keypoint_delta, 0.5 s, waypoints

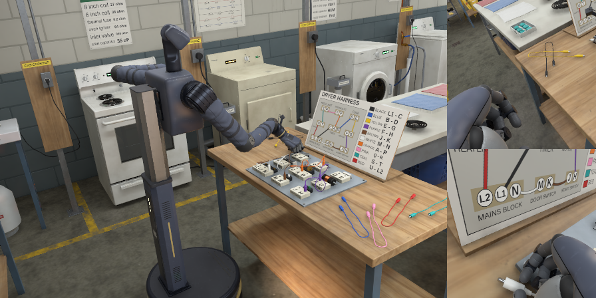R 331 868 1991, 17 94 30, 86 0 -51, 2, tips 18 33 107, 18 58 108, 7 43 74, -10 40 66, -21 39 59. L -230 593 2289, 11 94 -32, -94 0 -33, 13, tips 17 -27 106, 18 -67 108, 6 -44 74, -10 -40 66, -21 -39 60. Base. Camera 865, -3 38 92, 100 8 0

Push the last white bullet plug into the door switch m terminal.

R500501500504499498496499503t500505497i501494497m500500498r500501498l501500497 L500500500t500500500i500500500m500500500r500500499l501500500
